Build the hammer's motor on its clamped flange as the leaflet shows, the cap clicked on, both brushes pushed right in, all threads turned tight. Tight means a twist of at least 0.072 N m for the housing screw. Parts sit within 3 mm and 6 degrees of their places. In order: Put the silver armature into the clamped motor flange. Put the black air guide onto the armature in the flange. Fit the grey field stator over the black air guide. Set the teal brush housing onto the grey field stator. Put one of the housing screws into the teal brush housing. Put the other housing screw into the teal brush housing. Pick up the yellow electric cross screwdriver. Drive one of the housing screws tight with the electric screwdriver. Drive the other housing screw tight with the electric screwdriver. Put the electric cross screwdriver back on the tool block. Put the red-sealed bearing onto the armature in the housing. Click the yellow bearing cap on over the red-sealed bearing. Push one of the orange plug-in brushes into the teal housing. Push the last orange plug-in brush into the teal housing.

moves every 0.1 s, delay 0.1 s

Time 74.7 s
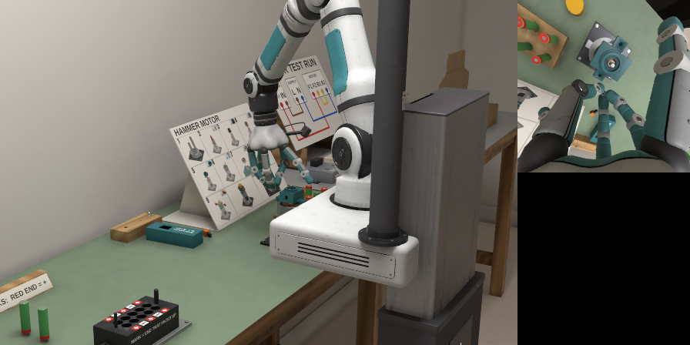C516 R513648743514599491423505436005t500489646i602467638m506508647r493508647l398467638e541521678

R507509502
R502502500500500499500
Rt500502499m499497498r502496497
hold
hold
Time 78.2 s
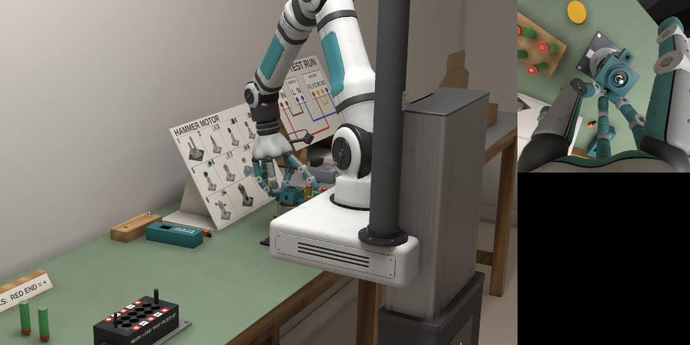C516 R515654744518598489425506434012t500486647i602467638m509510647r491511647l401468640e538524684

R496480495502501503500i507498494r501500500l490496492
R486476485506502507500i508498494l490496491
R475478475510503511500i506498495m500501500
R467486467512504514500i504499497l495499496
R464496464513504516500t500498500i502499498m501502500r500501500
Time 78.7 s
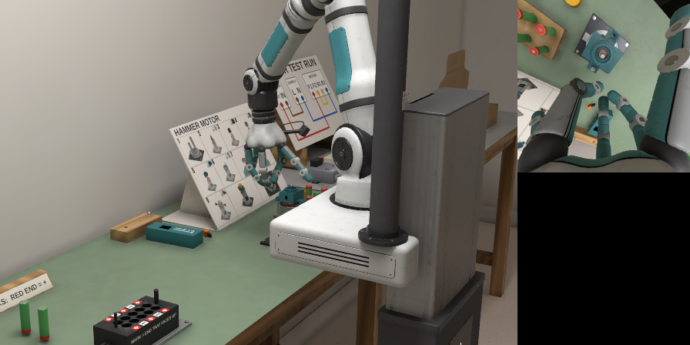C516 R507644737506600500423504437012t500486647i611464631m508511647r491511647l390464631e543518671

R461502467512505516500t500496500m502503500r498503500
R458503472510506515500
R454504480508506514500i502499498
R451505488506506512500i503499497
R449506498502507509500
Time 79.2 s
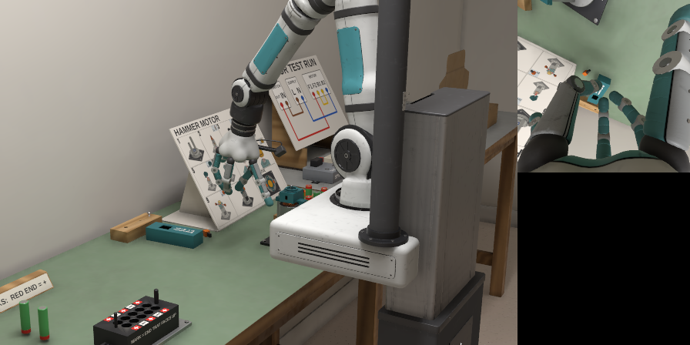C516 R483645723481596520417495445019t500482647i611464631m510514647r490514647l387464629e547515657

R448506506499508507500i501500499
R449506512498508506500i501500499
R450507514497507505500
R453508519497507504500
R457509525498507504500
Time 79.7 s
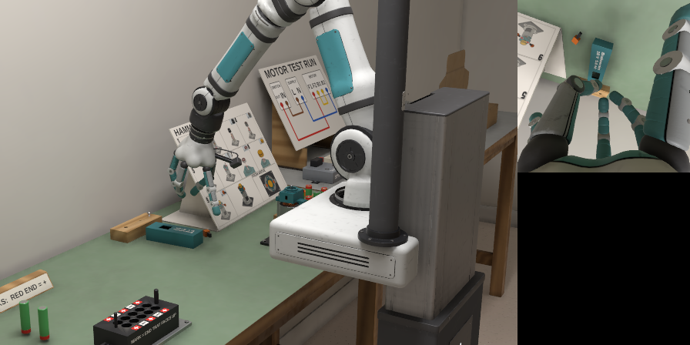C516 R455649727474594521411485458020t500482647i611464631m510514647r489514647l387464630e532519666

R463511533499506503500
R469512539499506503500
R476514543500506502500
R481514545501505502500
R484514545501504502500
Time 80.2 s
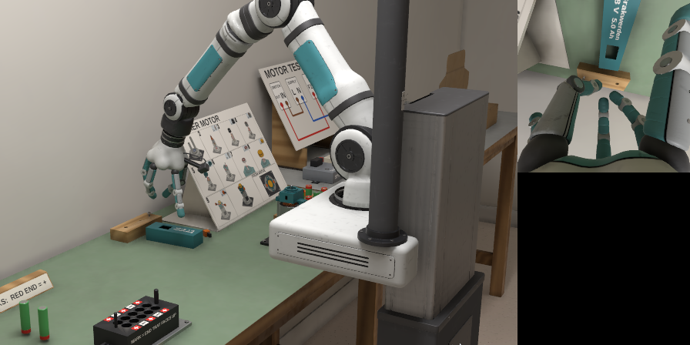C516 R437656746473594523407481469020t500482647i611464631m510514647r489514647l387464630e516531680

R486513542501504501500
R489511533501503501500
R492507523501502501500
R497502512
hold
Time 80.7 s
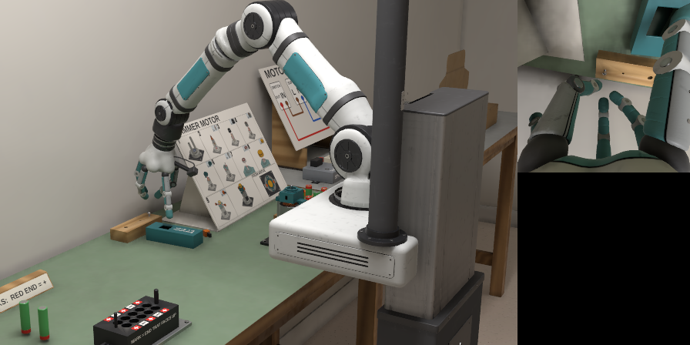C516 R430662764473593525406479474020t500482647i611464631m510514647r489514647l387464630e509544692

hold
R501499499
R500500500500500499500
R499505501496500495500
R498510503491500491500
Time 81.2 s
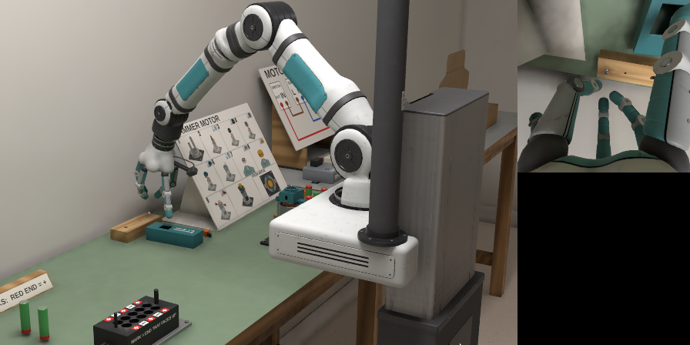C516 R430662765474593524405481474020t500482647i611464631m510514647r489514647l387464630e508544692

R496516505488500487500
R496518506486500485500
R497519504487500487500
R499520502491500491500
R500517501495500495500
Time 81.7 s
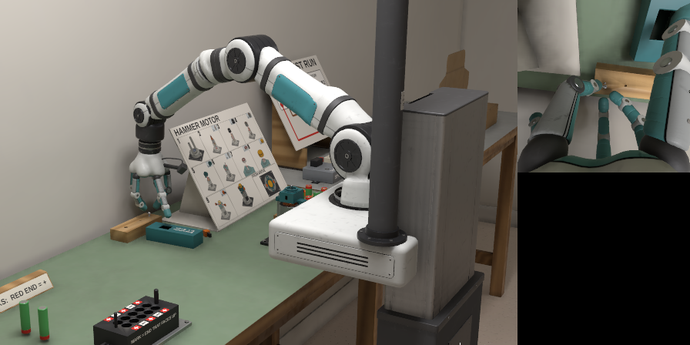C516 R429672766497600503403497476020t500482647i611464631m510514647r489514647l387464630e499563701

R500509500
hold
R501499499
hold
hold
R501498499
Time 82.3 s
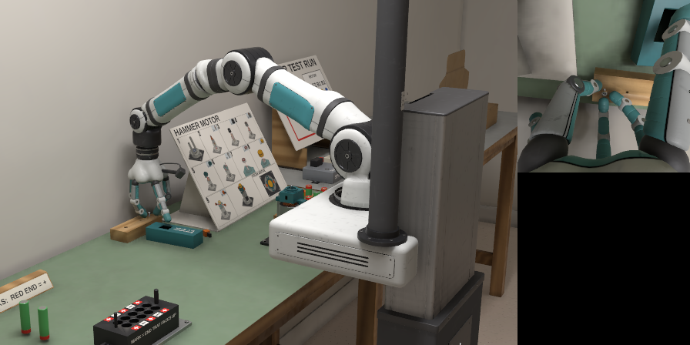C516 R429676766500600500403500476019t500482647i611464631m510514647r489514647l387464630e497570703

hold
hold
hold
R501500500
hold
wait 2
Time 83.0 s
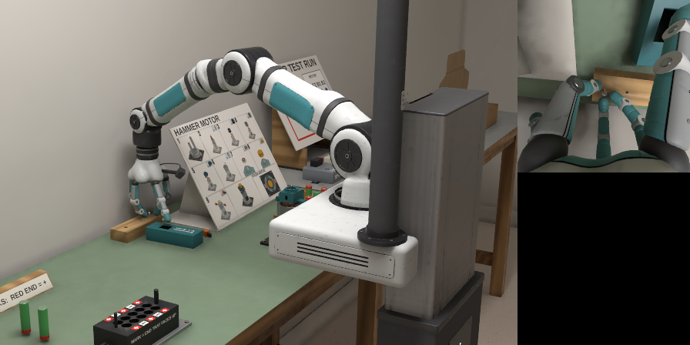C516 R429676766499600500403500476019t500482647i611464631m510514647r489514647l387464630e497570703

Rt500504500m498497500r502497500
Rt500505500m497496500r503496500
Rt500505500m497496500r503496500
R501499499t500505500m497496500r503495500
Rt500505500m497496500r503496500
Rt500505500m497496500r504495500
Rt500500499m499499500r505495501
